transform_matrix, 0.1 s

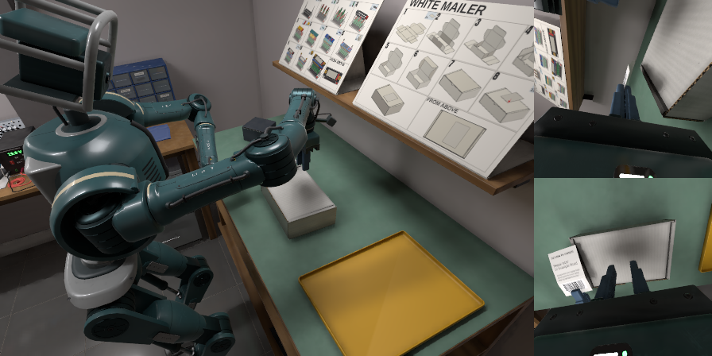R 552 -37 173, 0 1 -100, 1 -100 -1, 25. L 489 92 131, 99 10 -10, -10 -3 -99, 0. Base. Camera 179 -697 703, 28 74 -61, 91 -41 -8
right matrix: 1.000 0.010 0.003 0.552 0.010 -1.000 0.010 -0.037 0.004 -0.010 -1.000 0.173; gripper: 0.025
left matrix: 0.098 -0.096 0.991 0.489 -0.995 -0.028 0.095 0.092 0.018 -0.995 -0.099 0.131; gripper: 0.000
base: 0.000 0.000 0.000

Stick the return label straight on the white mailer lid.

right matrix: 1.000 0.010 0.003 0.552 0.010 -1.000 0.011 -0.037 0.003 -0.011 -1.000 0.173
left matrix: 0.002 -0.088 0.996 0.481 -1.000 -0.012 0.001 0.036 0.012 -0.996 -0.088 0.129
